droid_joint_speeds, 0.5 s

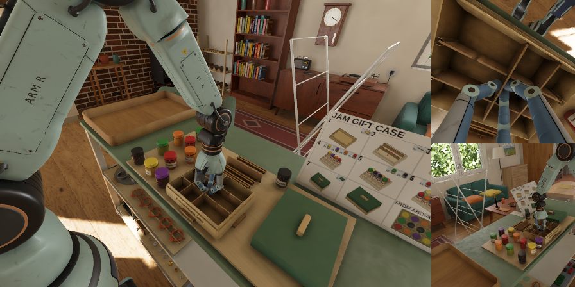R joints 7 24 119 -2 33 -94, 386 -62 58, -7 -3 -100, 3 100 -3, 2, tips 0 -11 147, 7 5 147, -5 5 146. Torso joints 283. Base. Camera 60 -373 533, 62 56 -55, 68 -73 4

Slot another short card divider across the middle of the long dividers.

[0.00, -0.09, -0.02, 0.02, 0.11, 0.03, 0.81, 0.000, -0.015, 0.000, 0.026, 0.013, 0.001, -0.029, 0.012, 0.003, 0.000, 0.000, 0.000, 0.000]
